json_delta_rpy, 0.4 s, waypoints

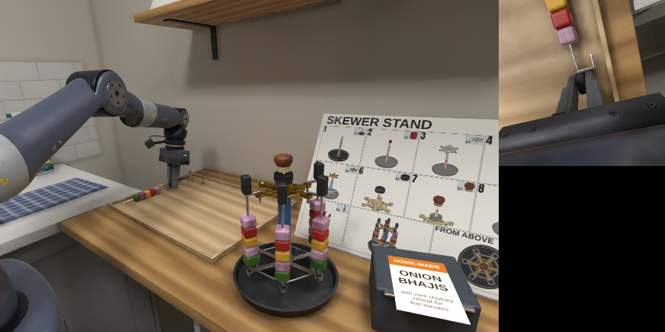R 614 291 937, -21 -1 -98, 0 100 -1, 14. Base. Camera 103 -505 1272, 72 63 -30, 64 -76 -5

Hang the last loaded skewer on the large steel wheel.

{"arm": {"position": {"x": 0.1, "y": -2.5, "z": 5.8}, "rotation": {"roll": 0.3, "pitch": -0.2, "yaw": -1.8}, "grip": 0.06}, "base": {"forward": 0.1, "left": 0.2, "turn_left": 0.0}}
